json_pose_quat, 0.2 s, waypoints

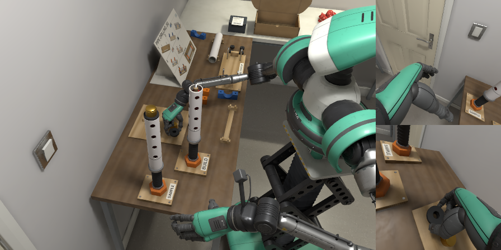R 491 -314 51, -6 15 -99, 93 36 0, 27, tips 15 17 124, 14 73 125, 7 43 68, -10 40 60, -21 40 54. L 498 276 343, 23 -68 -70, -94 -34 2, 96, tips 15 12 123, 21 -106 124, 4 -106 125, -13 -107 122, -28 -104 102. Base. Camera 588 718 1114, -11 -70 -70, -99 14 1
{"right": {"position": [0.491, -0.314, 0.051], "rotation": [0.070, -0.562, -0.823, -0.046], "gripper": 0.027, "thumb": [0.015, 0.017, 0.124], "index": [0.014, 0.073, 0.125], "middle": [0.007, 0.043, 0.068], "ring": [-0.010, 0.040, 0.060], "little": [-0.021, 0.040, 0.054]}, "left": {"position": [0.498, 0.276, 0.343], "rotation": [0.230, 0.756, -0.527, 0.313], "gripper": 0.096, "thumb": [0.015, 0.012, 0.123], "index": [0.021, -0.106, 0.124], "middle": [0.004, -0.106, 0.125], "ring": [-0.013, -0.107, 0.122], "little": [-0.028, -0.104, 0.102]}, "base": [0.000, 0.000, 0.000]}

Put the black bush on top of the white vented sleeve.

{"right": {"position": [0.482, -0.314, 0.103], "rotation": [0.063, -0.556, -0.825, -0.076], "gripper": 0.011, "thumb": [0.018, 0.053, 0.112], "index": [0.020, 0.038, 0.112], "middle": [0.007, 0.043, 0.065], "ring": [-0.010, 0.041, 0.057], "little": [-0.021, 0.041, 0.052]}}
